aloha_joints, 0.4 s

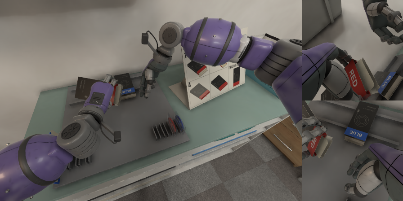R joints 106 48 -79 96 97 -76 56, 481 -108 147, -59 40 -70, 79 11 -60, 18, tips 15 30 124, 23 63 125, 7 63 125, -10 40 66. L joints 72 40 -74 127 -23 -62 63, 527 19 148, 72 -9 -69, -60 41 -68, 84, tips 15 3 125, 24 -96 126, 6 -96 125, -10 -43 56. Torso joints 411. Base. Head -19 49. Camera 167 -25 488, 62 -21 -76, -32 -95 0
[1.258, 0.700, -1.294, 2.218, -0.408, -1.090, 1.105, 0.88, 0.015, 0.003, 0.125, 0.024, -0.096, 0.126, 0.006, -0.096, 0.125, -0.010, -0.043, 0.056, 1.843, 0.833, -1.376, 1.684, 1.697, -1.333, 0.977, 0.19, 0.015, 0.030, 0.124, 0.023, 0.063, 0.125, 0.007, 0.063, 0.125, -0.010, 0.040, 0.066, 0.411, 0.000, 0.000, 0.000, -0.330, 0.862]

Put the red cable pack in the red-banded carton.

[1.258, 0.699, -1.294, 2.219, -0.408, -1.091, 1.104, 0.72, 0.015, -0.004, 0.126, 0.024, -0.090, 0.127, 0.006, -0.095, 0.125, -0.010, -0.043, 0.056, 1.793, 0.894, -1.325, 1.730, 1.737, -1.304, 0.643, 0.18, 0.015, 0.030, 0.124, 0.023, 0.063, 0.125, 0.007, 0.062, 0.124, -0.010, 0.040, 0.066, 0.411, 0.000, 0.000, 0.000, -0.330, 0.861]
